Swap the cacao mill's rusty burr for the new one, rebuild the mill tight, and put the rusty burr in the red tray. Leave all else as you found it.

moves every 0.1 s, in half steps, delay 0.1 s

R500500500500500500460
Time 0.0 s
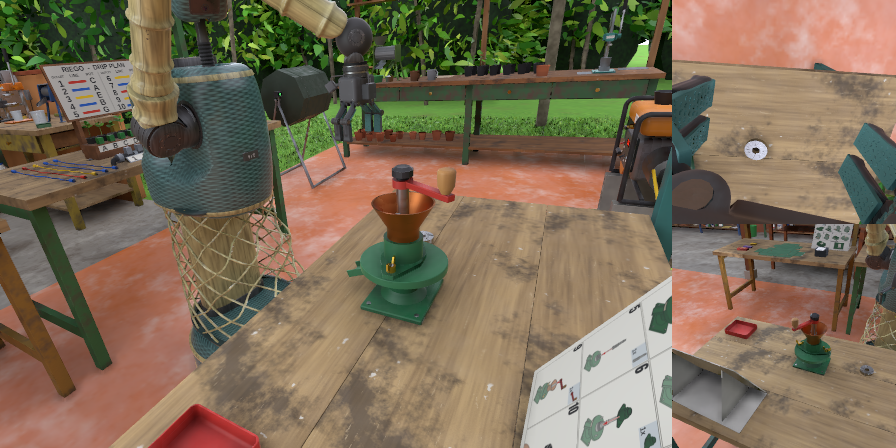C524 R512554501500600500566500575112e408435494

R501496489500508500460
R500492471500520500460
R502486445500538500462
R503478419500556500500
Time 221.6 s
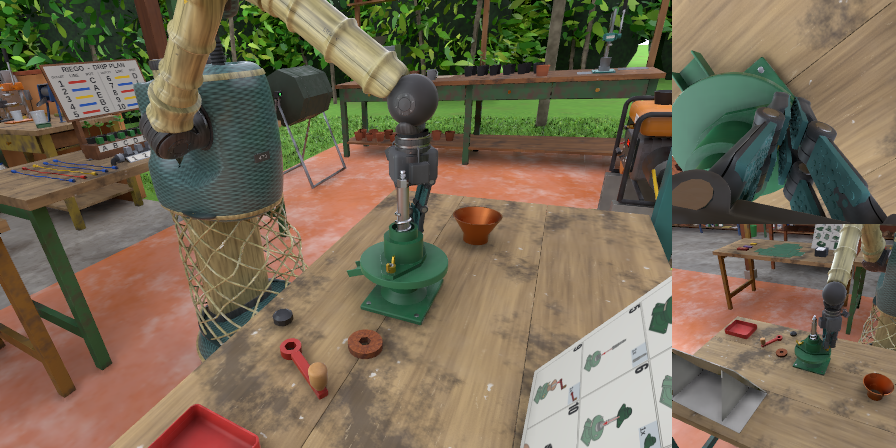C524 R534582424500600500599500512003e446457473

R497506501
hold
hold
R500504500500534500500
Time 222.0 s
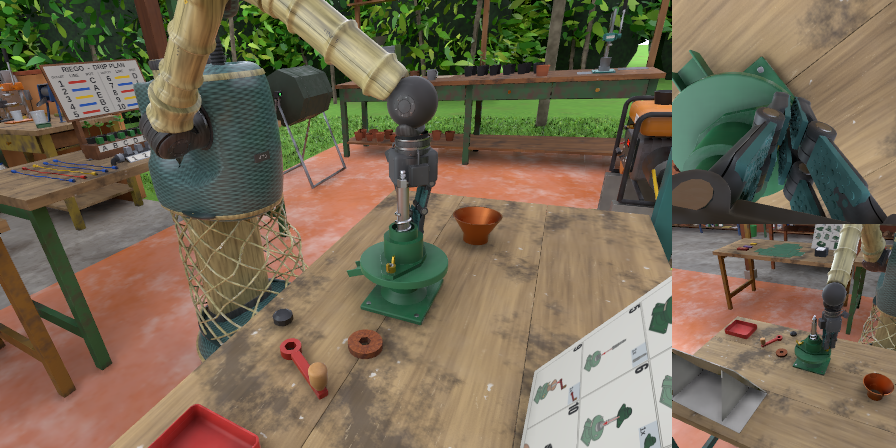C524 R534582424501600500599499512003e446457473

R502502501502568501500
R502502501501580503500
R502502501501574503500
R500502500500546500500
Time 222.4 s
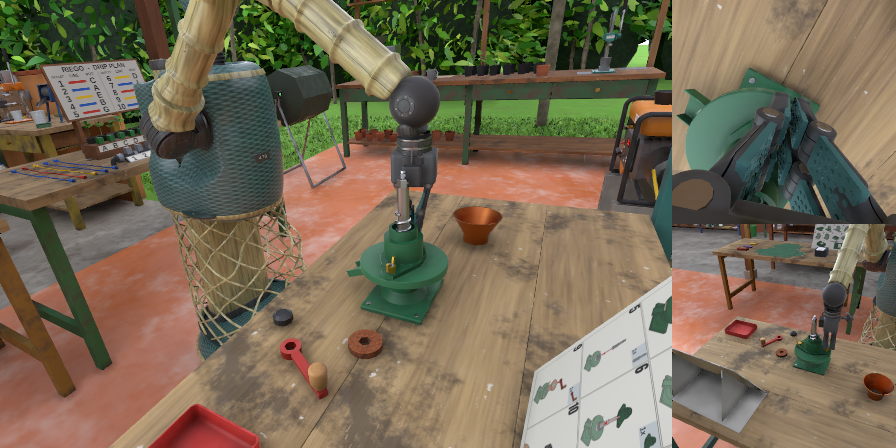C524 R534582424500600500594500465003e451457480

R497502501500518500500
hold
hold
R500500500500500500500
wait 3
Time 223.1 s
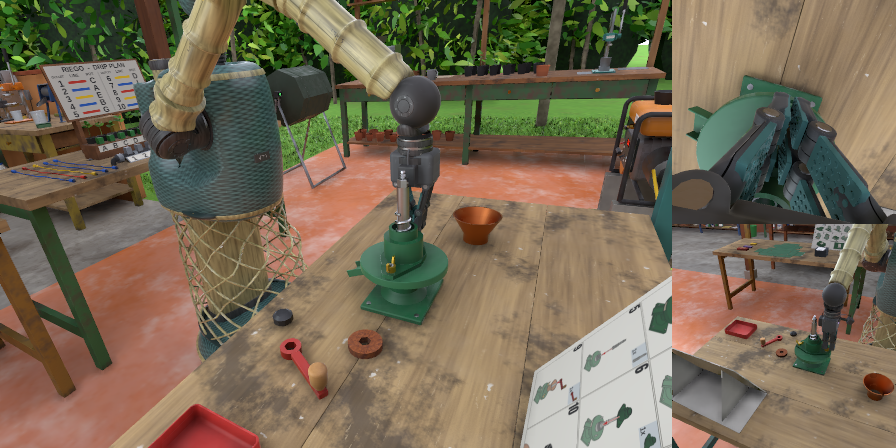C524 R535582424501600500588499453003e454457484

R500500500500500500510
R500500500500500500507
hold
hold
R499494502
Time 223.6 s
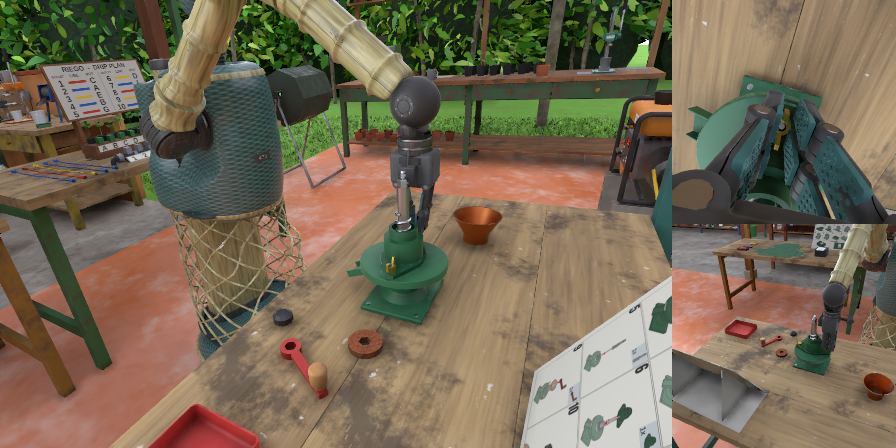C524 R535583424501600500588499453013e454457484

R500480504
R499472506496488498500
R497476505486464491500
R496486503477444482500
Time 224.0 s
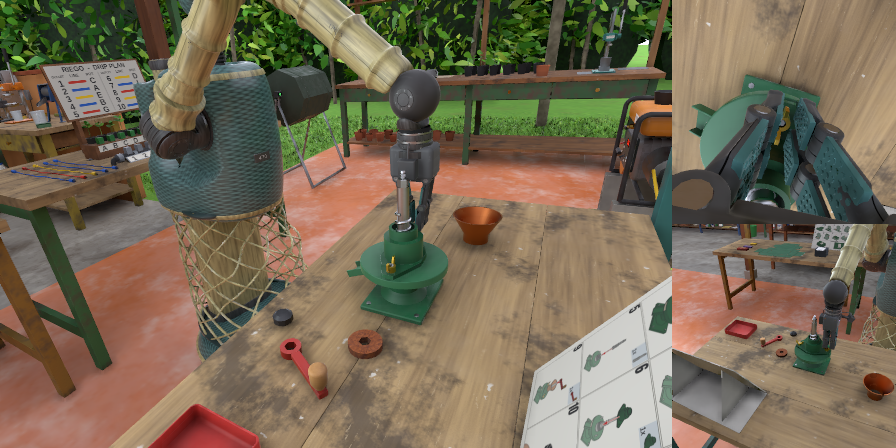C524 R535579425501600499590498456013e452455485

R495490502471430477500
R495492502469424476500
R496492505466426479500
R496492505462430482500
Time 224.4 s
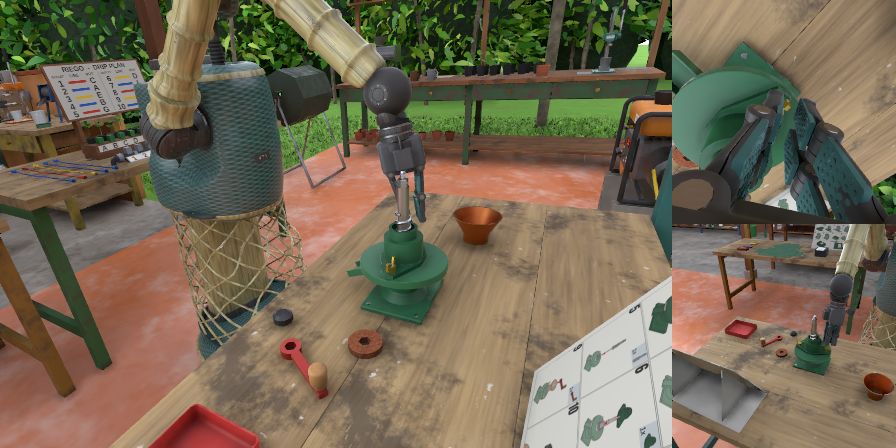C524 R534577425521597484598480507013e441447483

R497492507459432485500
R497492510455434487500
R498494513449436487500
R502494514451442487500
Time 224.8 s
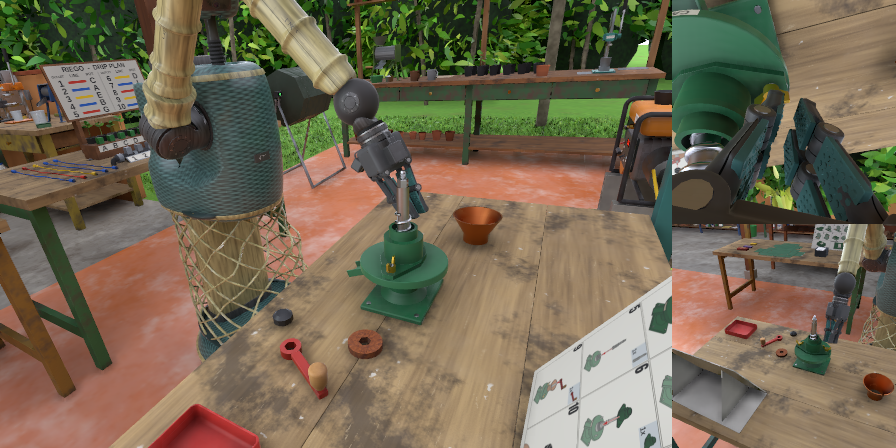C524 R533575426544586472577481561013e432441484

R502494514459454489500
R502496510473470492500e530498552
R500498504487486496500e521500530
hold
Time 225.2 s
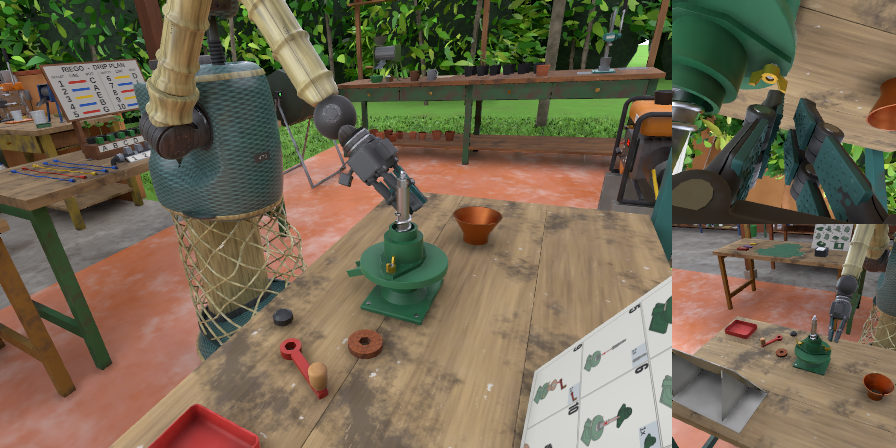C524 R533574429561572467549499587013e437439495

hold
hold
hold
R498518495
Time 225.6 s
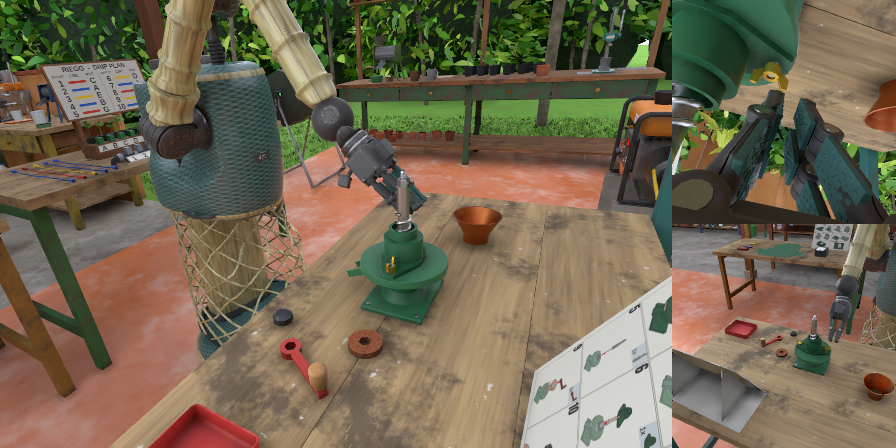C524 R533574429562571466547500588013e438439496

R498534490
R514526493
R529508496
R525498485
